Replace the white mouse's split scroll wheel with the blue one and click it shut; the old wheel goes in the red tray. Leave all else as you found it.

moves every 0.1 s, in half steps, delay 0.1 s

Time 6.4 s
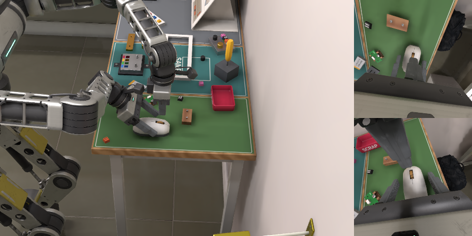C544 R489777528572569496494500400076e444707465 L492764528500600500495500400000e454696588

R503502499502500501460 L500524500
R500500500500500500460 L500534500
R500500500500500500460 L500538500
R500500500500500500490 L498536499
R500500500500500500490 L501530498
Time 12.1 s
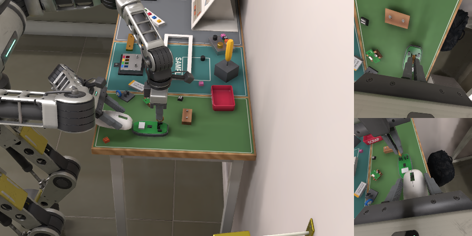C544 R462766521572569497495501400057e443700460 L491765529502600501495501400006e454696589

L578458553499500476500
L593472563499500471500
L596480562498500468500
L595492564498500468500
L595502564498500468500
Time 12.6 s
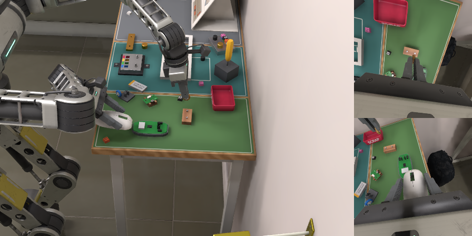C544 R462766521572569497495501400057e443700460 L514757544527596499495500400006e452693598

L595516564498500468500
L591526562499500471500
L584532557498500473500
L574530551500500474500
L552522537498500480500
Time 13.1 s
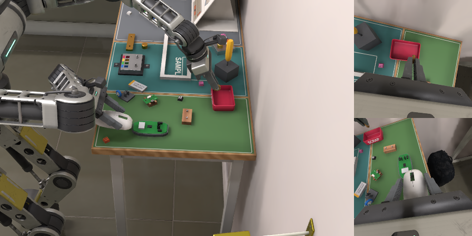C544 R462766521572569496495501400057e443700460 L537763560550586498495500400006e452701602

L534514521499500487500
L515508510
hold
L500500500
hold
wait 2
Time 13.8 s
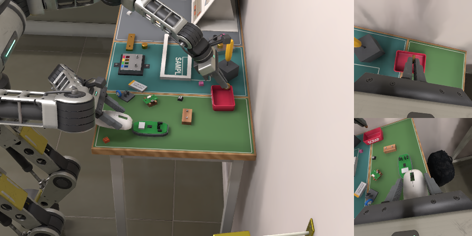C544 R462766521572569496495501400057e443700460 L542765563555583497495500400006e452703602

L500508500
L500520500
L499536502e504510493
L498546503
L499542502
L499532502
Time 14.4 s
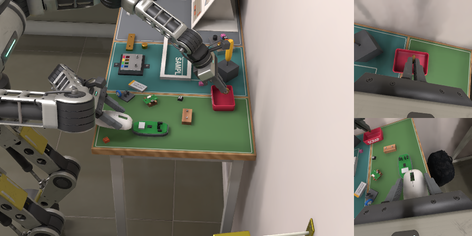C544 R462766521572569496495501400057e443700460 L542773564555583497495500400006e452707601

L500522500
L500516500
hold
L502502501500500500517
hold
